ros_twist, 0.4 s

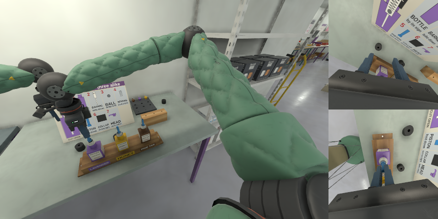R 567 117 192, 0 0 -100, 98 17 -1, 8. L 719 204 212, 0 0 -100, 34 -94 0, 54. Base. Camera 143 -35 541, 73 -36 -58, -44 -90 1

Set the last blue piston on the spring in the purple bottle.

right_twist: {linear: {x: 0.001, y: 0.000, z: -0.030}, angular: {x: 0.00, y: 0.00, z: 0.00}}
right_gripper: {position: 0.006}
left_twist: {linear: {x: 0.000, y: 0.000, z: 0.000}, angular: {x: 0.00, y: 0.00, z: 0.00}}
left_gripper: {position: 0.054}
cmd_vel: {linear: {x: 0.000, y: 0.000}, angular: {z: 0.000}}
